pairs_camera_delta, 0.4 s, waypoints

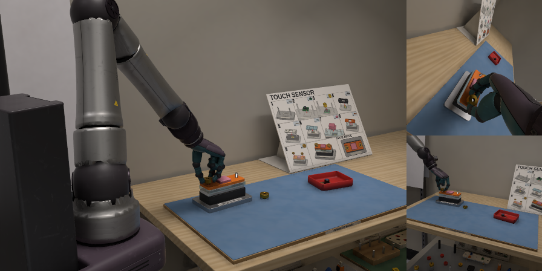R 11 123 1345, 0 96 27, 82 -16 56, 20, tips 14 29 124, 24 64 125, 6 65 125, -10 43 56, -22 42 51. Base. Camera 571, -1 -96 -26

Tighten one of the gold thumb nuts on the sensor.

position x=+1 y=+0 z=-1 rotation rx=+0.2 ry=+42.9 rz=+11.5 grip=-15 thumb thumb_x=+0 thumb_y=+12 thumb_z=-3 index index_x=-1 index_y=-6 index_z=-2 middle middle_x=+0 middle_y=-8 middle_z=-3 ring ring_x=-1 ring_y=+0 ring_z=+0 little little_x=+1 little_y=-1 little_z=+0 | base forward=+0 left=+0 turn_left=+0.0
